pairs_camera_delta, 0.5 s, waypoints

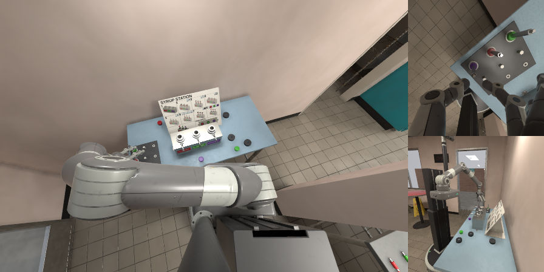R -449 190 803, 3 41 91, 42 -83 36, 26, tips 0 -26 176, 30 124 157, 0 24 178, -30 124 157. Base. Head 0 63. Camera 945, 0 -45 -89

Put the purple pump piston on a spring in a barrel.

position x=-5 y=+3 z=+0 rotation rx=-0.1 ry=-0.5 rz=+0.0 grip=+1 thumb thumb_x=+0 thumb_y=+0 thumb_z=+0 index index_x=+0 index_y=+1 index_z=-1 middle middle_x=+0 middle_y=+0 middle_z=+0 ring ring_x=+0 ring_y=+0 ring_z=+0 | base forward=+0 left=+0 turn_left=+0.0
